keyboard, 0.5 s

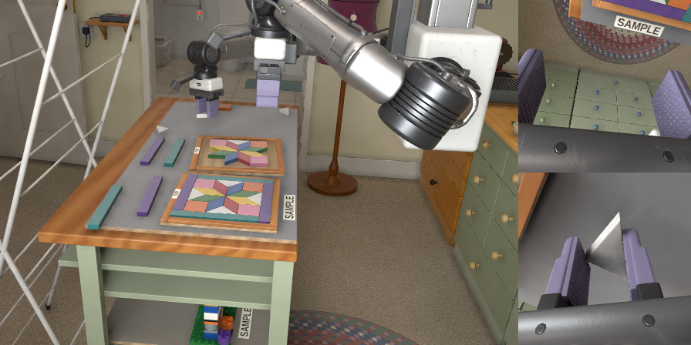R -131 488 1505, 8 99 -7, -73 11 68, 32. L 28 263 943, 0 100 0, 2 0 100, 94. Base. Camera 1419, 2 41 91, 100 -5 0

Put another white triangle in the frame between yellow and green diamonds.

R> d13 f2 s90 k2 q19 l3 x1
